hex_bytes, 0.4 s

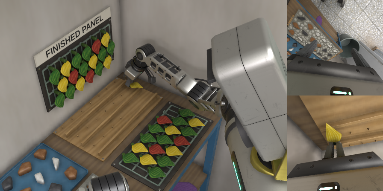R -68 1003 1196, -34 91 24, -56 1 -83, 9. L -62 743 345, 0 100 0, 4 0 -100, 110. Base. Camera 1042, 0 67 74, 100 1 0

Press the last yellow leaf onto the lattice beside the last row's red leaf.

AAD89655C7DC7F580DEE0800800800800800800000800800800
